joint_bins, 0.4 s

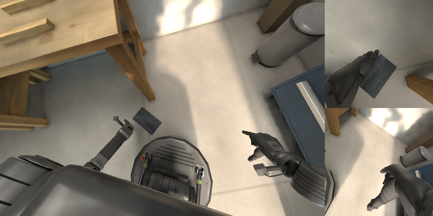R joints 29 94 -61 144 5 -44 81, 307 -298 463, -19 0 -98, 97 18 -19, 72, tips 15 -12 123, 15 106 124, 6 44 75, -10 40 66, -22 38 60. L joints -5 24 -11 90 -10 -41 170, 320 344 200, 69 -22 -68, 40 -67 63, 30, tips 56 -104 75, 27 -143 97, 4 -153 102, -17 -145 97, -39 -123 85. Torso joints 25. Base. Head 15 50. Camera 286 19 1011, 19 17 -97, 23 -97 -12

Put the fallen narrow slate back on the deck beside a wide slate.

128 128 128 128 128 128 128 190 128 128 128 128 128 128 128 128 128 128 128 128 128 128 128 159 88 158 54 115 174 94 78 128 128 128 128 128 128 128 128 128 128 128 128 128 128 128 128 128 128 128 128 128
